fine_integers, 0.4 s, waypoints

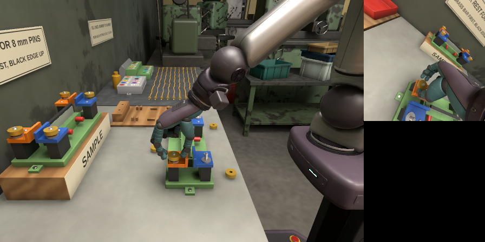R 507 78 101, -1 0 -100, 100 -6 -1, 30, tips 16 25 124, 23 71 126, 6 70 126, -10 40 66, -21 39 60. Base. Camera 502 531 408, -3 -90 -44, -100 2 1
50745,7832,10129,-22871,-21499,76,3029,1602,2513,12450,2343,7056,12593,573,7028,12586,-965,3972,6577,-2135,3901,5972,0,0,0

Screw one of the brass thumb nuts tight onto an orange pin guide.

50754,7532,10204,-18191,-25686,65,3288,1408,2257,12443,2340,7037,12589,585,6963,12567,-968,3969,6621,-2113,3902,5978,-10,3,-1
